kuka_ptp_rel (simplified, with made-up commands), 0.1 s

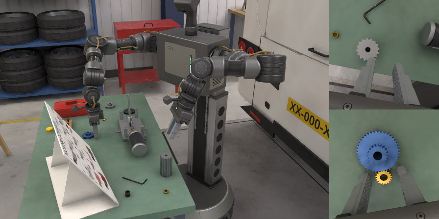R joints 99 8 -117 75 -67 15 7, 600 -115 855, 0 0 -100, -50 -87 1, 41. L joints 119 59 -110 122 -65 1 -56, 523 324 1006, 37 -21 -91, -50 -87 0, 27. Torso joints 690. Base. Camera 1262 1070 1633, -62 -65 -45, -72 69 -1

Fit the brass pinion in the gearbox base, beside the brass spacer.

R: PTP_REL {A1 -0.01, A2 -0.05, A3 -0.03, A4 -0.13, A5 -0.02, A6 0.09, A7 -0.08}
R: GRIP(0.8)
